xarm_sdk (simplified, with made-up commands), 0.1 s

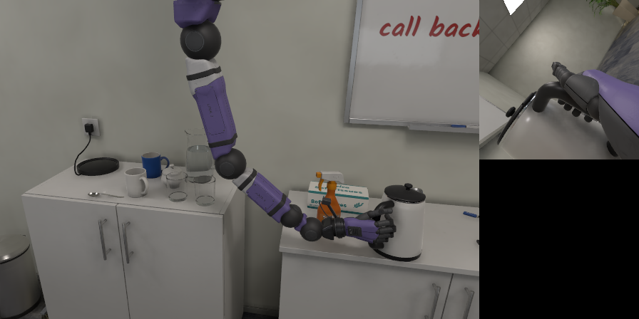R -399 -411 75, -16 -97 20, -98 18 8, 0, tips 64 96 79, 22 61 101, 5 62 106, -12 60 102, -29 56 90. Base. Camera -927 518 607, 77 -54 -35, -57 -82 1
arm.set_servo_cartesian([-399.1, -410.6, 75.3, 20.7, -77.7, 59.5])
arm.set_gripper_position(0)
arm.move_thumb(64.1, 95.5, 79.3)
arm.move_index(22.2, 60.7, 100.6)
arm.move_middle(4.7, 62.4, 105.8)
arm.move_ring(-12.2, 59.6, 101.9)
arm.move_little(-29.4, 56.0, 89.7)
base.move(0.0, 0.0, 0.0)

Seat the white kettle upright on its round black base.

arm.set_servo_cartesian([-399.2, -411.1, 75.5, 20.4, -77.6, 59.8])
arm.move_thumb(64.1, 95.4, 79.2)
arm.move_index(22.2, 56.2, 96.6)
arm.move_middle(4.7, 57.4, 101.9)
arm.move_ring(-12.2, 56.4, 99.7)
arm.move_little(-29.3, 54.8, 88.3)
